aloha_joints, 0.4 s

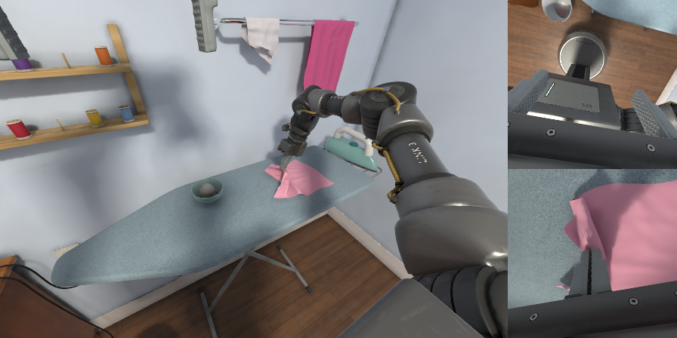R joints 110 43 -127 61 -63 36 -75, 633 -462 944, 13 26 -96, 15 -96 -25, 2. L joints 162 -4 -124 68 57 105 -69, 314 -40 1390, 0 0 -100, 0 -100 0, 110. Torso joints 679. Camera 127 -43 1391, 71 -39 -58, -48 -88 0
[2.834, -0.073, -2.168, 1.193, 0.993, 1.826, -1.205, 1.00, 1.925, 0.759, -2.224, 1.059, -1.102, 0.631, -1.315, 0.02, 0.679]

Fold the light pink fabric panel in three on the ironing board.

[2.835, -0.071, -2.171, 1.197, 0.996, 1.824, -1.204, 1.00, 1.783, 0.689, -2.380, 0.656, -0.997, 1.130, -1.463, 0.00, 0.679]
